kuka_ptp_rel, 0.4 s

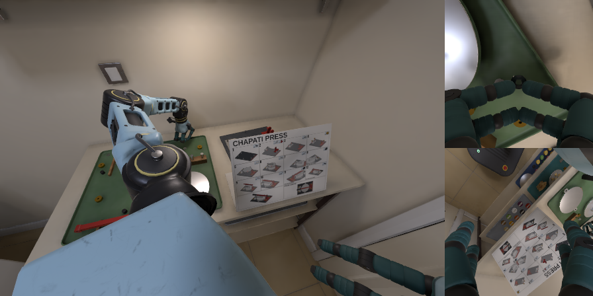R joints 143 45 -105 137 -45 59 144, 263 -25 1157, 1 39 -92, -48 81 34, 112, tips 19 -66 131, 19 66 131, -19 66 131, -19 -66 131. L joints 80 103 -112 66 -74 62 -5, 224 711 863, 0 0 -100, 80 59 0, 6, tips 19 11 109, 19 -12 109, -19 -6 107, -19 7 108. Torso joints 733. Base. Head 60 46. Camera 92 72 1435, 35 60 -72, 87 -50 0

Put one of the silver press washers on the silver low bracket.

R: PTP_REL {A1 -0.05, A2 -0.07, A3 -0.03, A4 -0.08, A5 -0.02, A6 0.00, A7 -0.04}
L: PTP_REL {A1 -1.19, A2 0.55, A3 8.11, A4 14.16, A5 -7.57, A6 4.70, A7 -3.73}
L: GRIP(0.0)
